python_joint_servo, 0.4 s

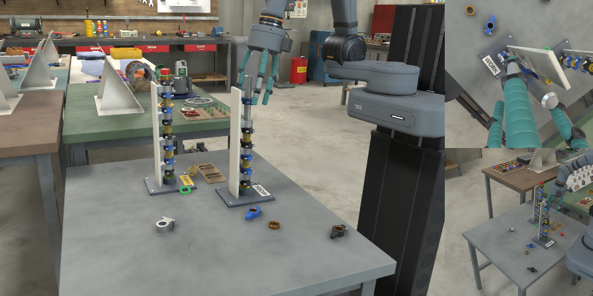R joints 70 -66 3 125 -10 44 -109, 436 -163 301, 23 1 -97, 97 3 23, 76. Torso joints 764. Base. Camera 1031 709 529, -47 -82 -34, -87 49 1
arm.servo_j([1.225, -1.159, 0.058, 2.186, -0.167, 0.775, -1.897])
arm.gripper.move(0.076)
torso.move(0.764)
base.move(0.000, 0.000, 0.000)

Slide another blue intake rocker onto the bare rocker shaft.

arm.servo_j([1.378, -1.337, 0.174, 2.318, -0.044, 0.387, -1.792])
arm.gripper.move(0.071)
